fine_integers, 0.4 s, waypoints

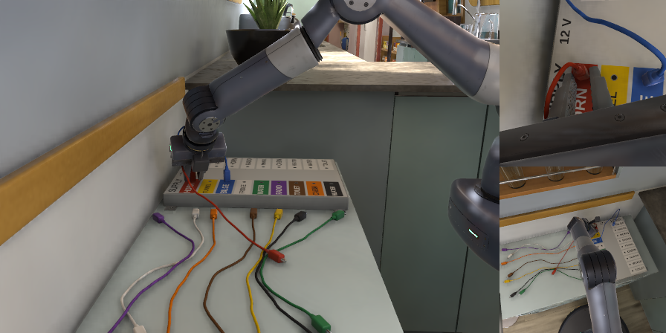R 698 -167 50, 22 -60 -77, -94 -34 0, 20. Base. Camera 514 871 383, 5 -96 -29, -100 -6 0
69778,-16738,4977,21583,-15144,7768,1966,0,0,0

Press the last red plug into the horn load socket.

69675,-16336,5308,21604,-15163,7737,1892,-5,4,-2
